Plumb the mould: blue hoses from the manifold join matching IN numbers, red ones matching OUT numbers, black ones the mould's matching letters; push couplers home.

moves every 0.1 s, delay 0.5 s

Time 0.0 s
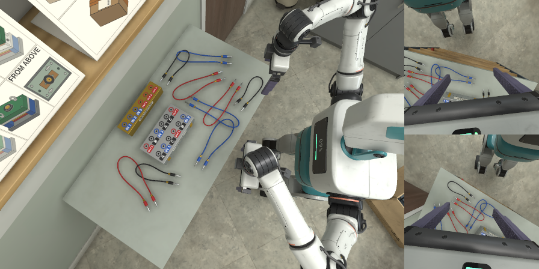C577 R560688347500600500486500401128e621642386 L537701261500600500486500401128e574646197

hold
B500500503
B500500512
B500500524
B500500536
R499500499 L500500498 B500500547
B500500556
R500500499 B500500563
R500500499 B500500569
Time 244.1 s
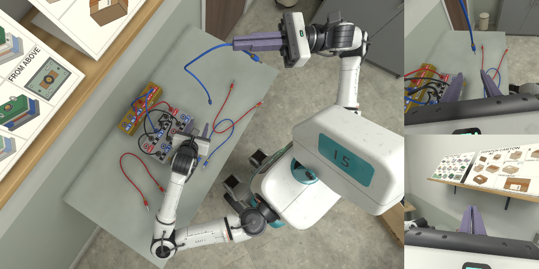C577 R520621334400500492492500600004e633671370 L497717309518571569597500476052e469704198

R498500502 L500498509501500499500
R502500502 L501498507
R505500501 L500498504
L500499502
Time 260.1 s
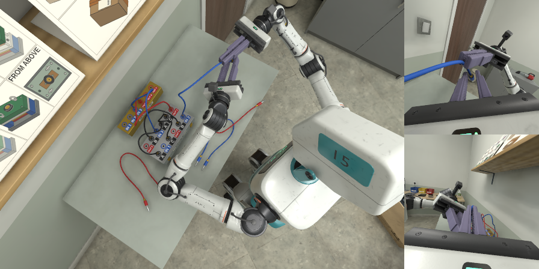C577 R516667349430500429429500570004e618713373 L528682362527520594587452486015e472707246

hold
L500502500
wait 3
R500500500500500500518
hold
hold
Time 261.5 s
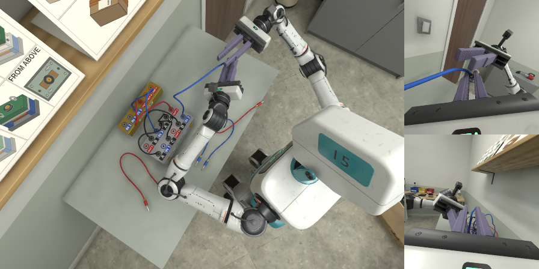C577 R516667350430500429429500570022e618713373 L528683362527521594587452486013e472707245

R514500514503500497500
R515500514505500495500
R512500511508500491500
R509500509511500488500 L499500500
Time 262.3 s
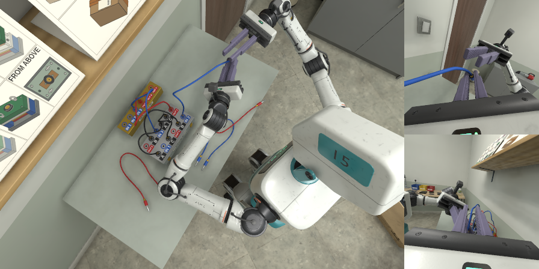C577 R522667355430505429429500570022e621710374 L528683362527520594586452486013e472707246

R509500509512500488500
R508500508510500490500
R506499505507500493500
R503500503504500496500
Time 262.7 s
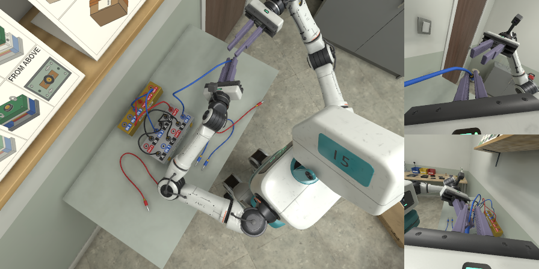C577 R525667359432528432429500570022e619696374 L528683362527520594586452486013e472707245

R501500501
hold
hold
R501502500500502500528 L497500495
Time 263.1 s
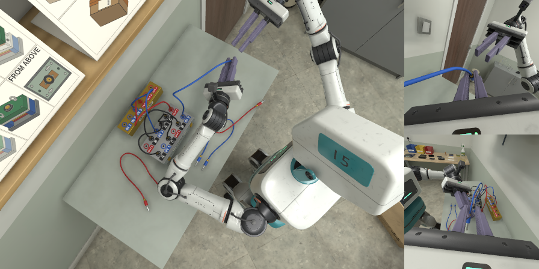C577 R530667363440553440429500570022e615682371 L528683362526520594586452486013e472707245

R503505501501505499500 L493499489499499501500
R506508502501508498500 L487499478497498502500e491491478
R510511502501511498500 L480498469496498503500
R512515502500515498500 L475498461495498504500
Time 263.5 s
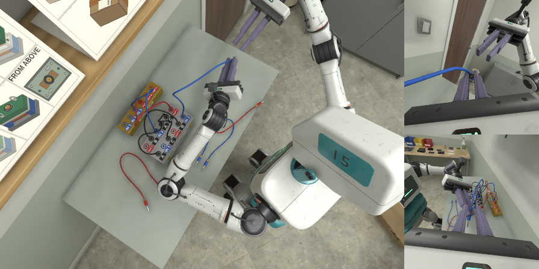C577 R530667364442557442429500570022e614679370 L528683362527520594586452486013e472707245

R514517502500516497500 L472498457494497504500
R515518502501516496500 L469497456494497505500
R515518502501517496500 L467497457493497505500
R515517503501517497500 L465498458493497505500
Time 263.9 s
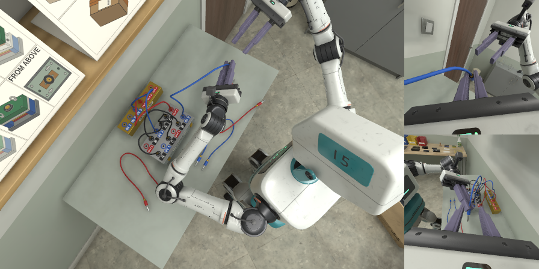C577 R532669364439559446434500575050e618682372 L525683357525522594587453488013e470706240

R516518503501516497500e535503496 L463497460493496505500
R516518503501516497500e531502495 L459497463493496505500
R516517503501517497500 L456497467493496506500
R515518503501517496500 L453497473492496506500
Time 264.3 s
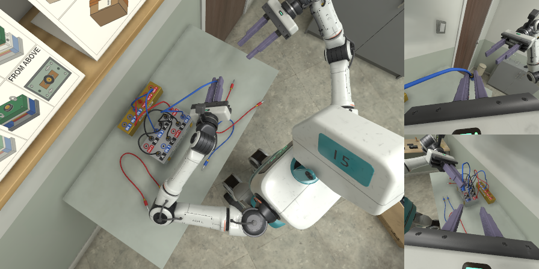C577 R538677365431562463454502589050e634689374 L513682338519531593590458496013e467702222

R516518503501516496500 L450496478492496506500
R515516503500515497500 L448496485492495506500
R513513503500513498500 L447496491492495506500
R509509502500509498500 L446497499492495506500
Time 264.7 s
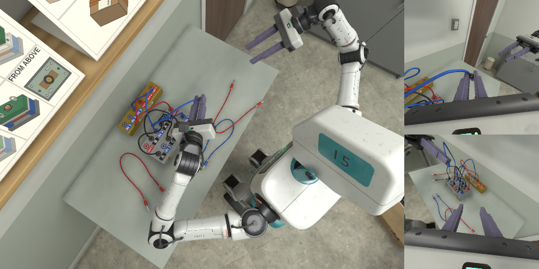C577 R544684367426566483479502598050e649691373 L496680320511541590593464505013e467699205

R505506501500505498500 L445498505493495506500
R502503501500502499500 L446497511494495506500
L447497515494495506500
L449498518494496506500
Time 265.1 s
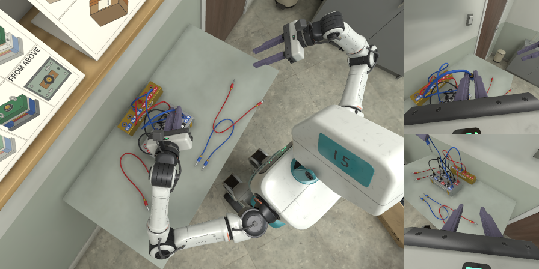C577 R551692368428569502504501600050e658692371 L475679310502552585595473514013e468697200

L451502520494496506500
L455511520495496505500
L459520520496496505500
L463530519496496505500
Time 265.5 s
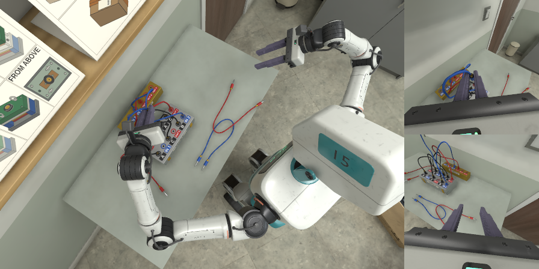C577 R554695369430571509513500599050e661692370 L451677311493561579596483522013e467692209

L467538518497497504500
L472543516497498503500
L475545514498498503500
L482547510498498502500
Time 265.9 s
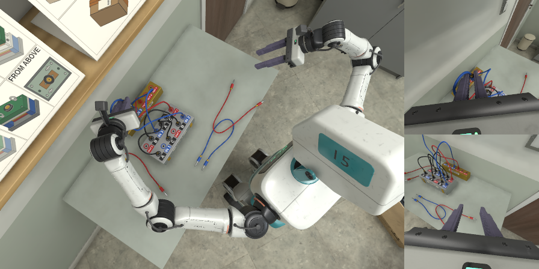C577 R554695369430571509513500599050e661692370 L430679319485568572596492527013e468685223

L488549506
L494548503500500501500
L498547500500500501500
L501544500
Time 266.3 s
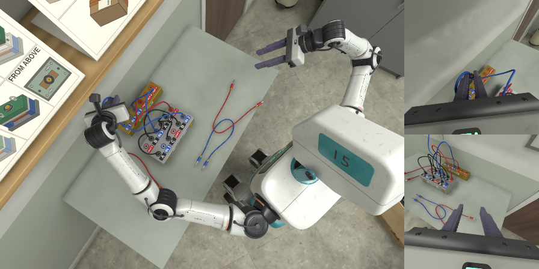C577 R554695369430571509513500599050e661692370 L416695326479571567595498531013e469688231

L501541500
L500535500
L500529499
L500520500
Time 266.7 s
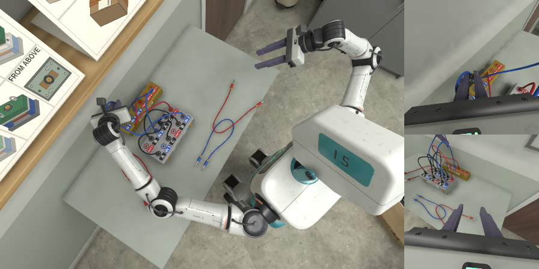C577 R554695369430571509513500599050e661693370 L410716329477572566594501533013e468698230

L500512500
L500505500
hold
L500500500
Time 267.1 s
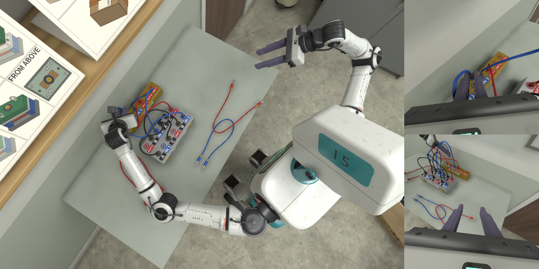C577 R554695369430571509513500599050e661693370 L410734329476572566594501533013e467707226

hold
L500501500
L499505499
L499509498
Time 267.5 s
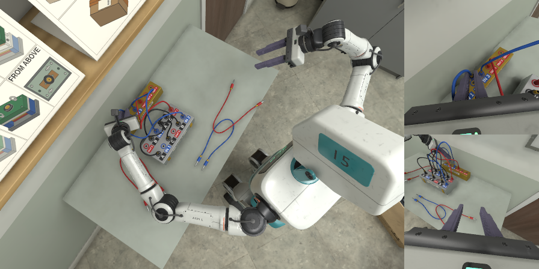C577 R554695369430571509513500599050e661693370 L410740329476572566594501533013e468710225

L498512499
L499512501
L500511502
L500510501
L499506500500500500500
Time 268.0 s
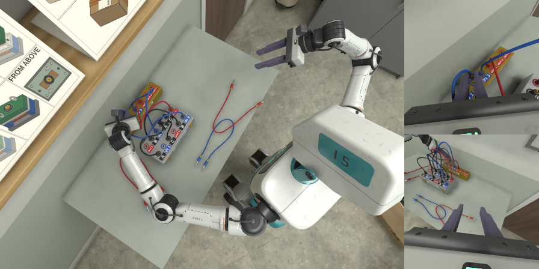C577 R554695369430571509513500599050e661693370 L410742329476572565594501533013e468711225

L499503500
hold
hold
L499510499499500500500
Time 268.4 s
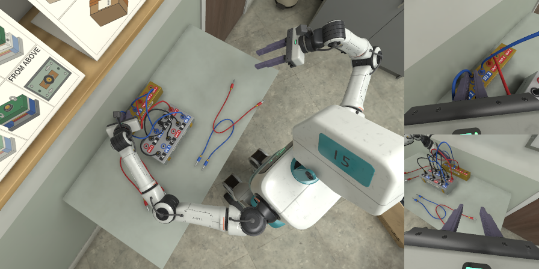C577 R554695369430571509513500599050e661692370 L409747329476572565594501533013e468713225

L499518499498500499500
L499528497496500499500
L499535497495500498500
L498539496493499498500
R497502502 L498544496492499497500
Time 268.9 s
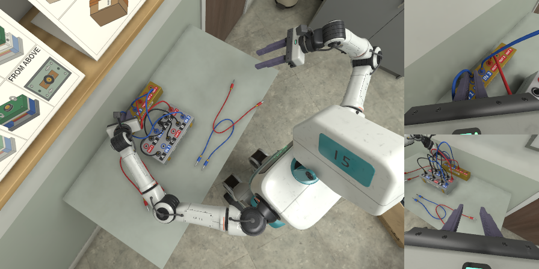C577 R554695369430571509513500599050e661693370 L409747329477572566594501533013e468713225

L498541496
hold
hold
hold
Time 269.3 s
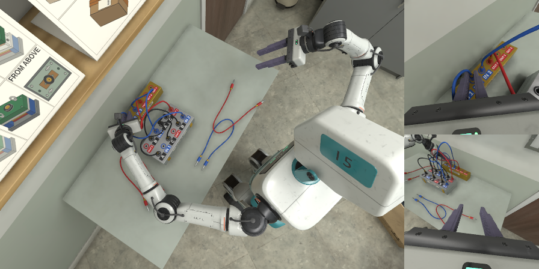C577 R555694368429570509513500599050e661692370 L409750329477571566595500533013e468714225

L499516498497500499500
L499501500500500501500
L499497501
L499496501500500501500
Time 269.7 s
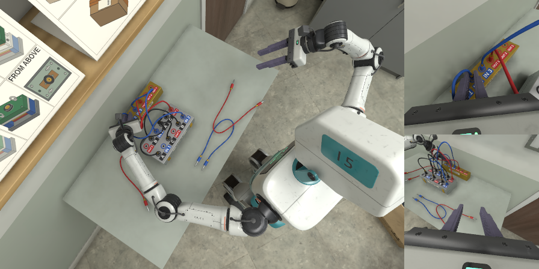C577 R555695368429570509513500599050e661693370 L409752329477572565594500533013e468715226

hold
hold
L499496500501500501512
hold
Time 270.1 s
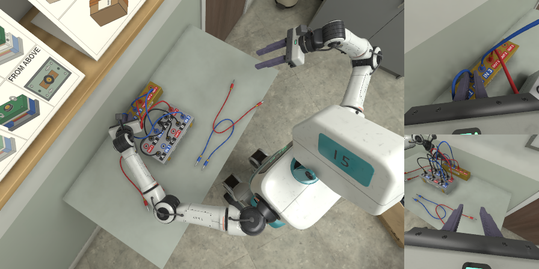C577 R554695369430571509513500599050e661693370 L409752329477572566594500533013e468715224

hold
hold
hold
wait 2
L501498497
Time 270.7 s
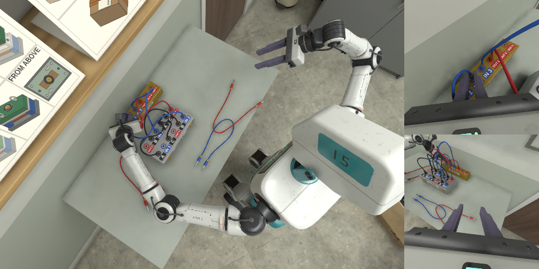C577 R554695369430571509513500599050e661693370 L409752329477572565594500533013e468715224

L503493493
L505485487
L506477481
L507470476
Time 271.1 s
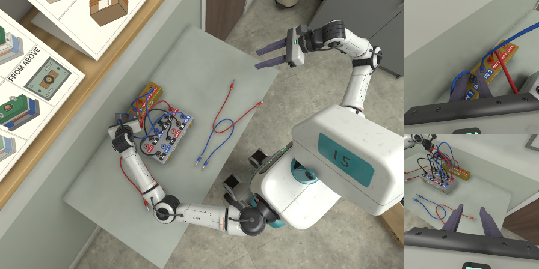C577 R554695369430571509513500599050e661693370 L409751329476571566594501533025e468715224

L508466473
L508460473
L508457475
L507454478
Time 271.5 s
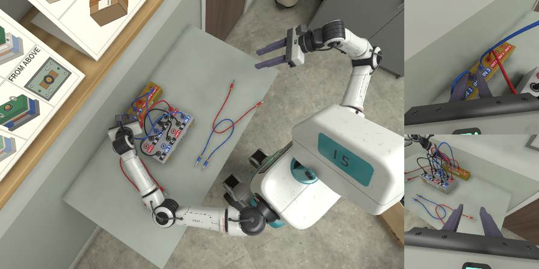C577 R554695369430571509513500599050e661693370 L411747325476572566594501533025e468714220

L507452481500500500525
Re500500500 L506450484e499478498
L506450488
L509455492499501499500
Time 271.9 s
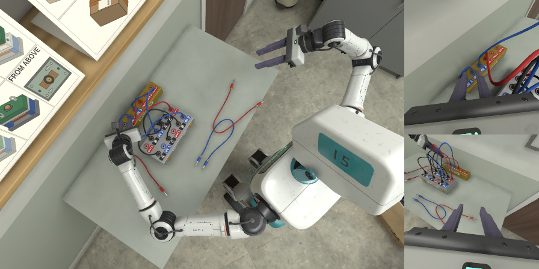C577 R554695369430571509513500599050e661693370 L415731314476571566594501533025e467709210

L517463496499502499500
L529474497500504500500
L540485497501506500500
L547494497500507500500
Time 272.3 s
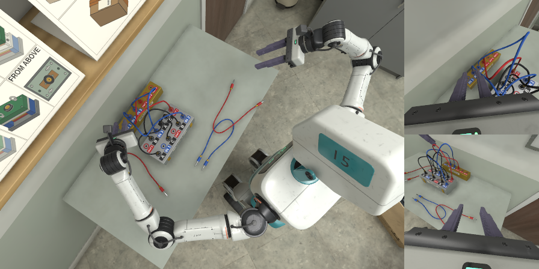C577 R554695369430571509513500599050e661693370 L417710306476571566594501533025e467701206

L553499498500507500500
L555501497500508499500
L555501497500508499500
L556501497500508499500
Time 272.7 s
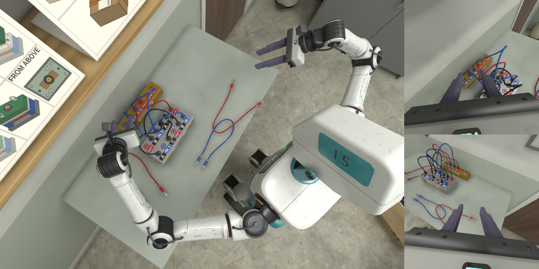C577 R554695369430571509513500599050e661693370 L428695304479571567596501529050e467695207

L555501497500508499500
L550501497500508499500
L542501498500506499500
L530501499500504499500
